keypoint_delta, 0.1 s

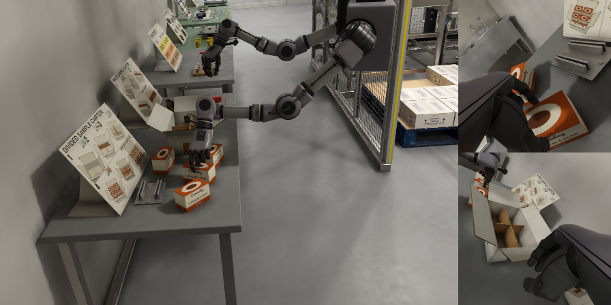R -122 576 1975, -7 99 -9, -69 -12 -72, 18, tips 15 30 124, 22 63 126, 5 63 125, -11 40 66, -27 38 59. L -169 745 1355, 1 100 0, 27 0 96, 33, tips 12 -13 124, 23 -77 125, 5 -44 68, -11 -40 60, -27 -38 54. Base. Camera 814, -3 46 89, 100 7 0

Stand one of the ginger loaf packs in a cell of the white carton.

R500500500503501503497500497t500500500i500500500m500501500r500500500l500500500 L501490499495500486503500515t506461490i497538486m500500497r500499497l500499498 B500500500
